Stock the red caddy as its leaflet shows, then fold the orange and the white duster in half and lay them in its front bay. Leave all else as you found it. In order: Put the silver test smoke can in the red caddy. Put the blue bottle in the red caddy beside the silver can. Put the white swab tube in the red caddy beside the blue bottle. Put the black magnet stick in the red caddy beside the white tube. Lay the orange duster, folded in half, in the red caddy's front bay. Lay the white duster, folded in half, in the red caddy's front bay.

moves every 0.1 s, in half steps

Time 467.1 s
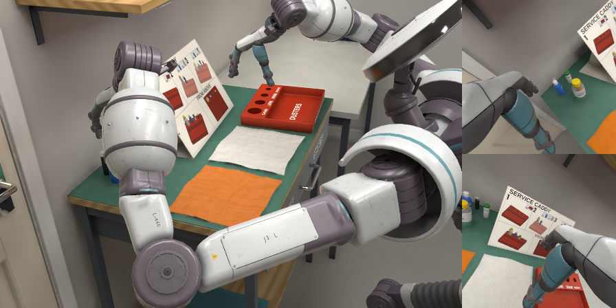C530 R515637603500600500421500561119t521486652i530630654m506630655e626620648 L432637509500600500579500439119t522514652i530370654m506370654e470647400

hold
B500499501
B499496503
B498491506
B497486510
B496481513
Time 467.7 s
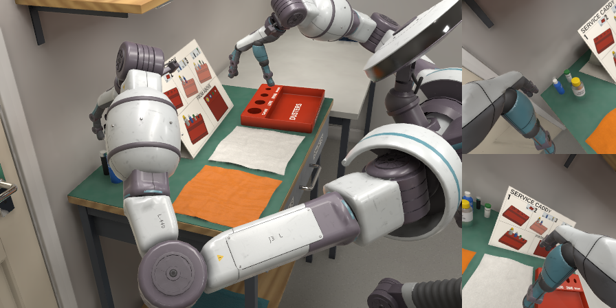C530 R515637603500600500420500560119t521486652i530630654m506630655e626620650 L433637508500600500580500440119t522514652i530370654m506370654e473647399

B495477516
B494474518
B493471521
B493468523
B493465525
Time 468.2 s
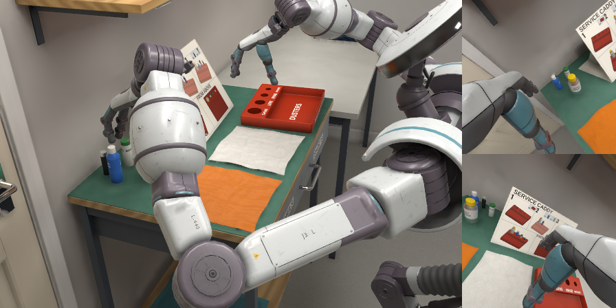C530 R517637604500600500416500554119t521486652i530630654m506630655e625620659 L443637504500600500584500446119t522514652i530370654m506370654e490647398

B492463526
B492462527
B492461527
B492460528
B492460528
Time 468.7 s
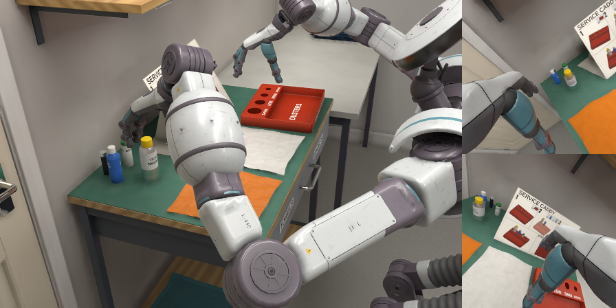C530 R520637606500600500411500545119t521486652i530630654m506630655e622620671 L456637499500600500589500455119t522514652i530370654m506370654e513647398

B492461527
B492463526
B492465525
B493468523
B494470521
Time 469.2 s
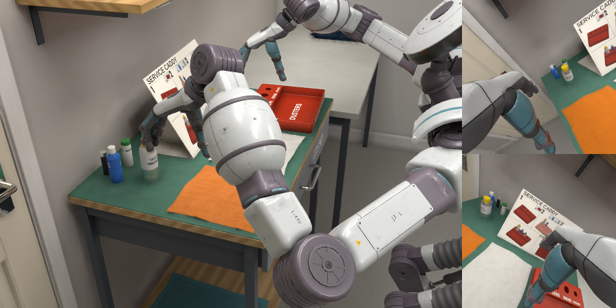C530 R523637609500600500407500537119t521486652i530630654m506630655e618620683 L469637496500600500593500463119t522514652i530370654m506370654e535647401

B494473519
B495477516
B496481513
B497486510
B497490508
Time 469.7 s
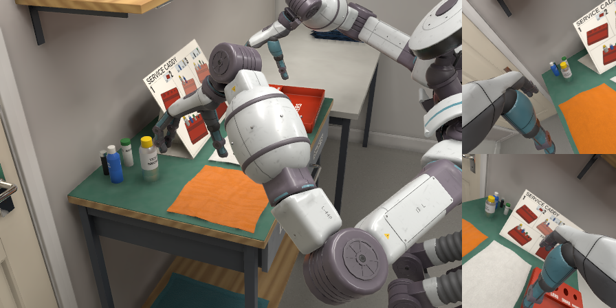C530 R524637610500600500405500531119t521486652i530630654m506630655e615620689 L477636495500600500595500468119t522514652i530370654m506370654e548647403

hold
hold
hold
hold
hold
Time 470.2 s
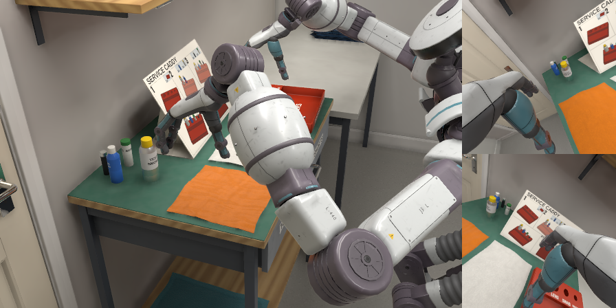C530 R524637610500600500405500531119t521486652i530630654m506630655e615620690 L477637494500600500595500469119t522514652i530370654m506370654e549647403

hold
hold
Le507484491
Le514468481
Le517464478
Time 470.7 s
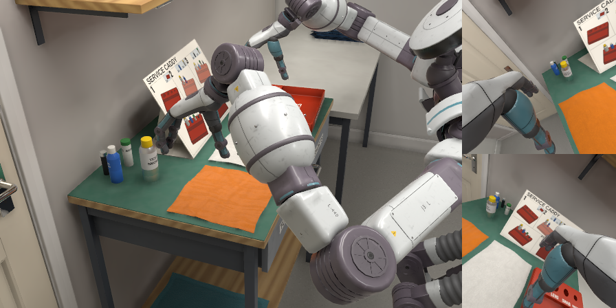C530 R524637610500600500405500531119t521486652i530630654m506630655e615620690 L477637494500600500595500469119t522514652i530370654m506370654e551644402

Le515464483
Le517462483
Le517466483
Le516468485
Le515466488
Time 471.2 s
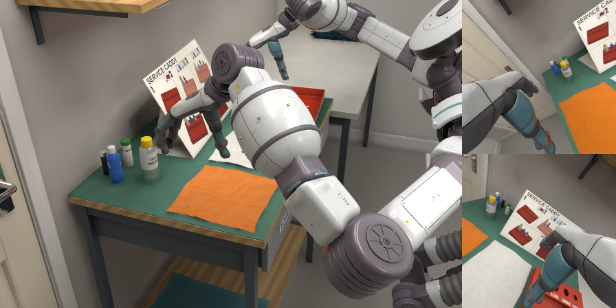C530 R524637610500600500405500531119t521486652i530630654m506630655e614620690 L477637494500600500595500469119t522514652i530370654m506370654e555635398

Le515468488
Le515470488
Le512470491
Re498498501 Le513472490
L500500500e514472492
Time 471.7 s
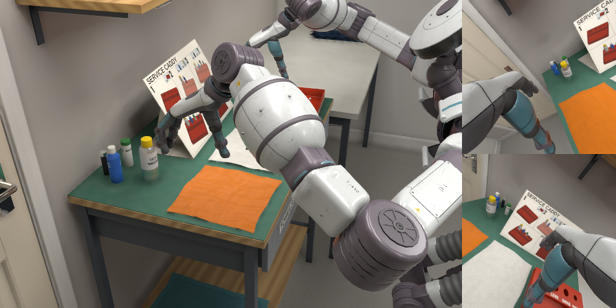C530 R524637610500600500405500531119t521486652i530630654m506630655e615620690 L477637494500600500595500469119t522514652i530370654m506370654e558627395

Le512474493
Le514470492
Le512476493
Le511474496
hold
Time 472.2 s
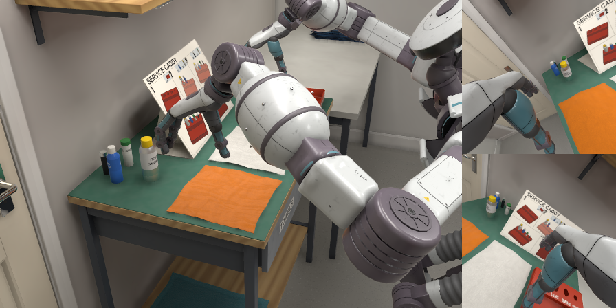C530 R524637610500600500405500531119t521486652i530630654m506630655e615620690 L477637494500600500595500469119t522514652i530370654m506370654e561620393

Le506488498
hold
hold
hold
hold
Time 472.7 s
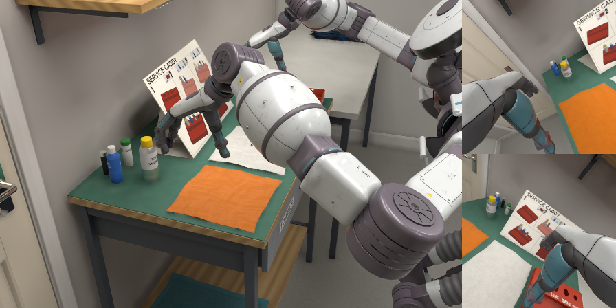C530 R524637610500600500405500531119t521486652i530630654m506630655e615620690 L477637494500600500595500469119t522514652i530370654m506370654e562618393

R500502517t500501501i500499501m500498500 L490504513500502500500t500499500i500501500m500502500
R504504537t500505501i500495501m500495500 L479506530500504500500t500495501i500505501m500505500
R505506567500498500500t500508501i500492501m500492500 L465510553500508500500t500492501i500508501m500508500
R506508592t500511501i500491500m500490500 L451512571500512500500t500490501i500509501m500510500
R508510607t500512501i500495499m500489500e580520535 L441516584500514500500t500490500i500510500m500511500e443486561
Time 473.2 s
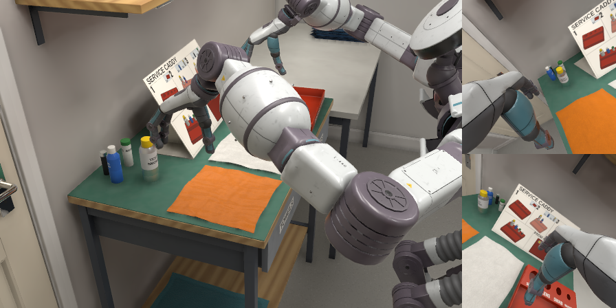C530 R525638625500600500405500530103t521495653i530617657m506620654e624624695 L469639506501600500593499463103t522504653i530381655m506380654e554617400

R509512610500498500500i500497498m500489500e584518533 L438518587500514500500t500490500i500510500m500511500e441484568
R510510612i500496499m500495500e583518530 L438518587501516502500t500490500i500510500m500511500e444488570
R510510612500498500500t500501498i500498499m500497500e579518525 L438518587501516502500t500494500i500504500m500505500e443496574
R509510610t500499499i500497500 L438518587501514502500t500495500i500504500m500504500e447494577
R509512604501498502500t500498500i500501500 L436518588501514502500t500496500i500501500m500501500
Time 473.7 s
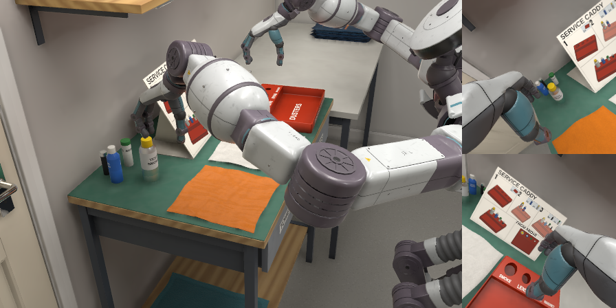C530 R528641654501600500404501528089t522503653i530613655m506612654e644628702 L453644528501600500587499450080t522492653i530392655m506392654e539614420

R507508588501498502500t500505500i500495500m500497500 L436516588501514502500t500488500i500507500m500504500
R505506567t500501500i500499500m500499500 L438518587501514502500t500499500i500501500m500501500
R505506556t500503500i500498500m500498500 L442524581501514502500
R505506556t500499500i500501500m500501500 L448536570501514502500e467510573
R507506577500498500500 L462534551501510502500
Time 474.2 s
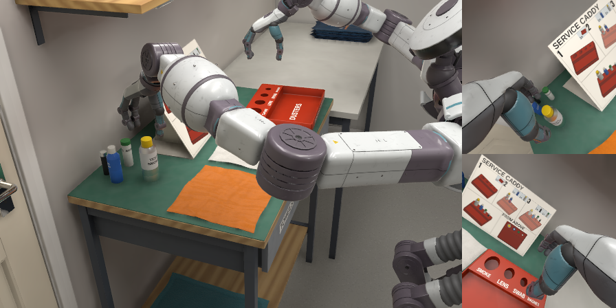C530 R529643672500600500404500527086t522505654i530611655m506611654e654631704 L438651549501600499580499440076t522490653i530393655m506393654e527616442

R508508596e541504505 L476526533501506504500
R510510608500498500500e543504505 L491514514501504504500t500501500
R511510610e536502503
R509512610501498502500 L499500498
R507512611
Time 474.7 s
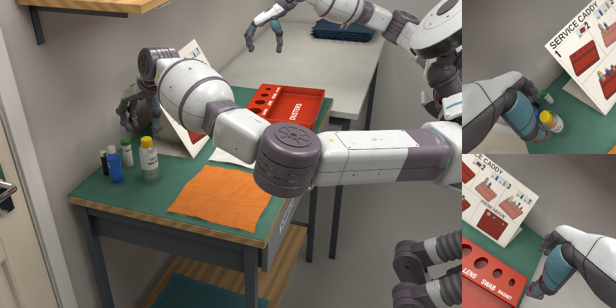C530 R532645700500600500403500525086t522504654i530611655m506611654e663632704 L436653552500600500578500438077t522490653i530393655m506393654e526617446

R509512608500498500500
R507510600
R506508575
R505504550503500501500
R501500523
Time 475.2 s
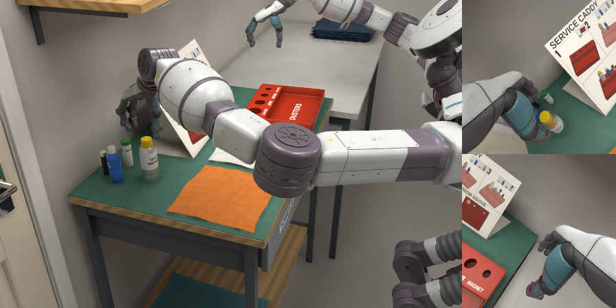C530 R534648721500600499403500524086t522504654i530611655m506611654e665634705 L436653552500600500578500438077t522490653i530393655m506393654e526617446

R501500508
L500500500
hold
L501502502t500498500i500501500m500502500
L503512501t500495500i500504500m500505500
L504526500
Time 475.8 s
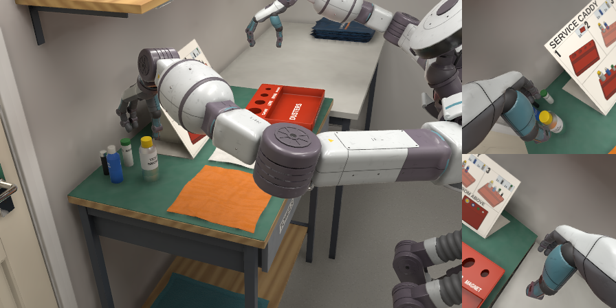C530 R534648721500600500403500524086t522504654i530611655m506611654e665634705 L436654552500600500578500438075t522490653i530394655m506394654e526618446

L504544499i500504500
L502556499t500497500i500501500
L500562500t500490500i500505500m500503500
L500560500t500499500i500501500m500501500
L500548500t500502500e499518496
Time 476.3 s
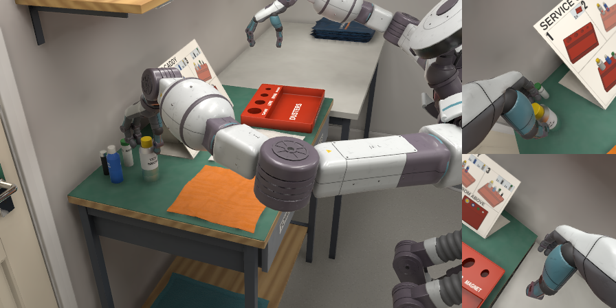C530 R534648721500600500403500524086t522504654i530611655m506611654e665634705 L437668552500600500578500438060t522480653i530400655m506399655e525624444

Re500494500 L500536500e499506498
L500518500e501502497
R500498500
Lt500501500
hold
Lt500498500i500502500m500502500
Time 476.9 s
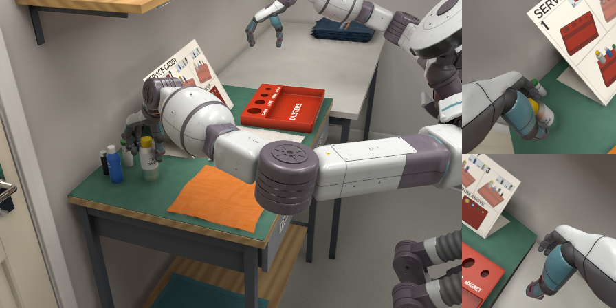C530 R534648721500600500403500524086t522504654i530611655m506611654e665633705 L437673552500600500578500438065t522485653i530399655m506399655e525625443

Lt500494500i500505500m500505500
L500500500t500491500i500508500m500508500
Lt500489500i500510500m500510500
Lt500490500i500511500m500511500
Lt500501500i500500499m500499500
